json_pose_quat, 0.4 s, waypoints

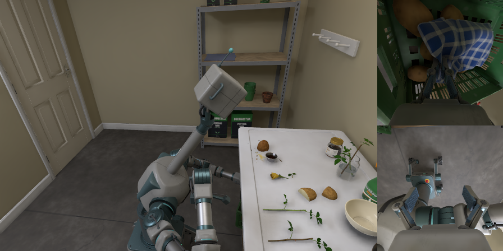R 328 -198 866, -1 0 -100, 0 -100 0, 96. L 632 327 367, 37 -8 -93, 90 -24 37, 4. Base. Camera 413 -796 1650, -17 85 -49, 98 17 -6
{"right": {"position": [0.328, -0.198, 0.866], "rotation": [0.001, -1.000, 0.000, 0.005], "gripper": 0.096}, "left": {"position": [0.632, 0.327, 0.367], "rotation": [0.146, 0.777, 0.600, 0.122], "gripper": 0.004}, "base": [0.000, 0.000, 0.000]}

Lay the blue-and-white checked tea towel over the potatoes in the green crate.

{"left": {"position": [0.630, 0.327, 0.366], "rotation": [0.142, 0.778, 0.601, 0.117], "gripper": 0.002}}
